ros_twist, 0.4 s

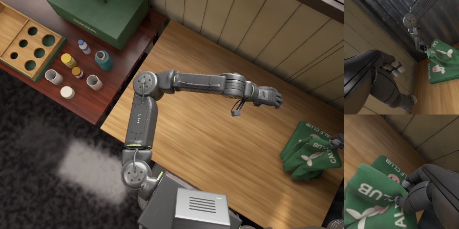R 559 -402 191, -42 0 -91, 91 0 -42, 1, tips 11 36 102, 17 49 105, 4 49 105, -10 45 103, -23 46 92. L 523 -62 352, 15 -34 -93, -37 85 -37, 49, tips 13 -9 105, 18 -70 105, 3 -70 105, -11 -71 102, -24 -73 92. Base. Camera 173 137 1248, 16 9 -98, 51 -86 0

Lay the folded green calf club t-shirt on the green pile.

right_twist: {linear: {x: 0.056, y: 0.000, z: -0.045}, angular: {x: 0.00, y: 0.00, z: 0.00}}
right_gripper: {position: 0.000}
right_thumb: {thumb_x: 0.000, thumb_y: 0.000, thumb_z: 0.000}
right_index: {index_x: 0.000, index_y: 0.000, index_z: 0.000}
right_middle: {middle_x: 0.000, middle_y: 0.000, middle_z: 0.000}
right_ring: {ring_x: 0.000, ring_y: 0.000, ring_z: 0.000}
right_little: {little_x: 0.000, little_y: 0.000, little_z: 0.000}
left_twist: {linear: {x: 0.000, y: 0.000, z: 0.000}, angular: {x: 0.00, y: 0.00, z: 0.00}}
left_gripper: {position: 0.049}
left_thumb: {thumb_x: 0.000, thumb_y: 0.000, thumb_z: 0.000}
left_index: {index_x: 0.000, index_y: 0.000, index_z: 0.000}
left_middle: {middle_x: 0.000, middle_y: 0.000, middle_z: 0.000}
left_ring: {ring_x: 0.000, ring_y: 0.000, ring_z: 0.000}
left_little: {little_x: 0.000, little_y: 0.000, little_z: 0.000}
cmd_vel: {linear: {x: 0.000, y: 0.000}, angular: {z: 0.000}}
